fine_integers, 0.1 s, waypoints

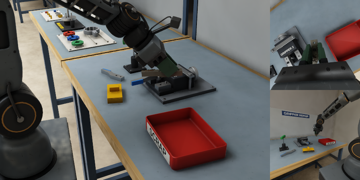R 479 60 142, 64 -17 -74, -26 -96 -1, 19. Base. Camera 177 -724 509, 22 86 -46, 96 -26 -3
47905,5973,14199,28277,-3844,10832,1899,0,0,0

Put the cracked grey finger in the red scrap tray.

47816,269,12297,27018,-7096,10074,0,-5,0,-5
